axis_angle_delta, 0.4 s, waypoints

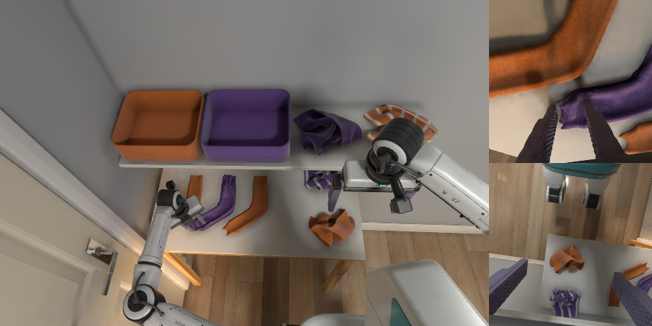R 372 13 1205, 0 0 -100, 0 100 0, 128. L 471 504 776, 7 -11 -99, 54 -83 13, 40. Base. Camera 56 202 1923, 51 11 -86, 6 -99 -8

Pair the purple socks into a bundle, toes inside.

right position: 0.0 0.0 0.0
left position: 0.2 -0.4 -0.1; rotation: -0.81 -0.49 -0.32 1.2; gripper: 3.4
base: 0.0 0.0 0.0
